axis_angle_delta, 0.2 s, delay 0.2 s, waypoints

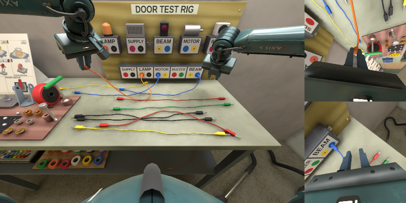R 591 -307 100, 47 -34 -82, -59 -80 -1, 24. L 504 257 187, 37 43 -82, -75 66 1, 11. Base. Head 0 40. Camera 114 0 335, 77 0 -64, 0 -100 0

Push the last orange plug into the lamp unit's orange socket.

right position: -1.9 -1.6 -0.2; rotation: 0.00 0.02 -1.00 15.1; gripper: 2.5
left position: 3.7 -1.1 2.4; rotation: 0.00 -0.01 -1.00 17.2; gripper: 0.0
base: 0.1 0.0 0.1
head: -0.1 0.0
